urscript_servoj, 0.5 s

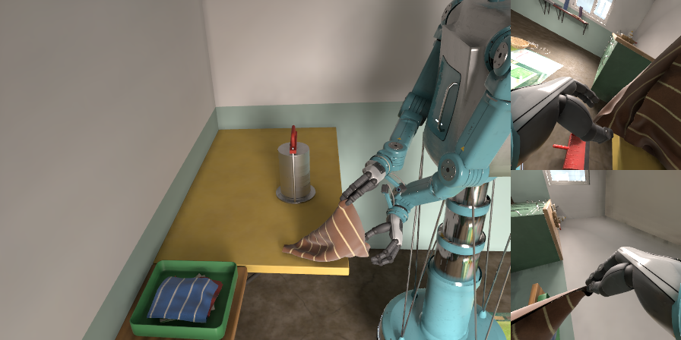R joints 24 -7 -72 73 -78 -17 64, 387 255 245, 74 44 -51, 0 75 66, 0, tips 14 41 125, 23 48 125, 4 49 126. L joints 13 -4 -70 44 144 98 42, 317 185 20, 84 35 -42, 45 -88 16, 59, tips 15 -10 125, 21 -84 125, 4 -84 125. Torso joints 473. Base. Camera 444 1199 865, 16 -86 -48, -99 -14 -8
servoj([0.4187, -0.1287, -1.2601, 1.2792, -1.3696, -0.2968, 1.1202]) # right
rq_move(255) # right
set_thumb([0.014, 0.041, 0.125]) # right
set_index([0.023, 0.048, 0.125]) # right
set_middle([0.004, 0.049, 0.126]) # right
servoj([0.2219, -0.0646, -1.2157, 0.7598, 2.5115, 1.7172, 0.7336]) # left
rq_move(98) # left
set_thumb([0.015, -0.010, 0.125]) # left
set_index([0.021, -0.084, 0.125]) # left
set_middle([0.004, -0.084, 0.125]) # left
set_torso([0.473])
set_base([0.000, 0.000, 0.0000])

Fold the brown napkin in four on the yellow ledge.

set_thumb([0.017, 0.060, 0.118]) # right
set_index([0.020, 0.038, 0.121]) # right
set_middle([0.004, 0.043, 0.123]) # right
servoj([0.2168, -0.0498, -1.2143, 0.7994, 2.5085, 1.7356, 0.7175]) # left
rq_move(134) # left
set_thumb([0.015, -0.019, 0.125]) # left
set_index([0.021, -0.075, 0.125]) # left
set_middle([0.004, -0.077, 0.125]) # left
